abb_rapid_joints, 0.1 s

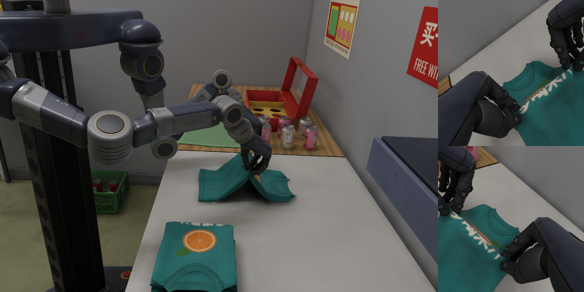R joints -34 75 -70 40 68 -55 16, 415 347 917, -20 7 -98, 51 86 -4, 1, tips 16 35 125, 22 49 125, 4 51 125, -12 47 121, -28 49 109. L joints 88 18 -28 119 35 -103 -8, 322 445 919, 7 -20 -98, -87 -49 4, 0, tips 16 -35 125, 22 -51 126, 5 -51 124, -12 -47 122, -28 -49 109. Torso joints 571. Base. Camera 958 -424 1420, -60 68 -42, 74 67 4
T_ROB_R: MoveAbsJ [-33.9,75.1,-69.7,40.4,67.8,-54.9,15.7], vmax, fine, tool0;
T_ROB_R: g_MoveTo 0.6;
T_ROB_R: Set_thumb [16.0,34.6,125.1];
T_ROB_R: Set_index [22.0,49.5,125.4];
T_ROB_R: Set_middle [4.4,50.9,125.1];
T_ROB_R: Set_ring [-12.5,46.6,121.4];
T_ROB_R: Set_little [-27.8,48.9,109.2];
T_ROB_L: MoveAbsJ [88.0,17.6,-28.3,119.1,34.7,-103.2,-7.7], vmax, fine, tool0;
T_ROB_L: g_MoveTo 0.2;
T_ROB_L: Set_thumb [15.9,-35.4,124.7];
T_ROB_L: Set_index [21.8,-50.7,125.8];
T_ROB_L: Set_middle [4.6,-50.5,124.2];
T_ROB_L: Set_ring [-12.2,-46.8,121.9];
T_ROB_L: Set_little [-27.9,-49.2,109.1];
Set_torso [571.4];
Set_base [0.0,0.0,0.0];

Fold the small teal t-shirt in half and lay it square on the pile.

T_ROB_R: MoveAbsJ [-34.0,75.4,-69.5,40.3,67.9,-55.3,15.6], vmax, fine, tool0;
T_ROB_R: g_MoveTo 0.0;
T_ROB_R: Set_thumb [20.6,77.7,101.5];
T_ROB_R: Set_index [17.5,25.6,112.6];
T_ROB_R: Set_middle [4.9,40.5,119.5];
T_ROB_R: Set_ring [-12.4,46.8,122.0];
T_ROB_L: MoveAbsJ [87.8,18.3,-28.1,119.5,35.1,-104.0,-7.1], vmax, fine, tool0;
T_ROB_L: g_MoveTo 0.0;
T_ROB_L: Set_thumb [20.6,-76.4,102.1];
T_ROB_L: Set_index [17.8,-25.4,112.7];
T_ROB_L: Set_middle [5.2,-41.9,119.5];
T_ROB_L: Set_ring [-12.2,-46.7,121.9];
T_ROB_L: Set_little [-27.8,-49.7,109.1];
Set_base [-0.1,-0.1,0.0];
